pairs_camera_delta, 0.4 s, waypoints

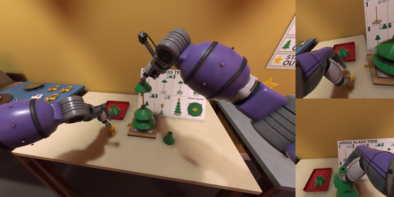R -17 -84 483, -57 54 62, 39 -49 78, 9, tips 15 30 124, 16 64 126, 7 45 62, -10 43 56. L -191 116 549, 29 74 61, 28 55 -79, 16, tips 15 -25 125, 16 -68 126, 6 -44 74, -10 -40 66. Base. Head 8 32. Camera 475, 0 -85 -52

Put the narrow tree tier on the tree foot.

R: position x=+0 y=+51 z=+31 grip=-9 thumb thumb_x=+4 thumb_y=+21 thumb_z=-7 index index_x=+3 index_y=-21 index_z=-8 middle middle_x=+0 middle_y=+0 middle_z=+0 ring ring_x=+0 ring_y=+0 ring_z=+0 | L: position x=+0 y=+0 z=+0 grip=-1 thumb thumb_x=+0 thumb_y=+0 thumb_z=+0 index index_x=+0 index_y=+0 index_z=+0 middle middle_x=+0 middle_y=+0 middle_z=+0 ring ring_x=+0 ring_y=+0 ring_z=+0 | base forward=+0 left=+0 turn_left=+0.0 | head pan=-0.1 tilt=+0.0
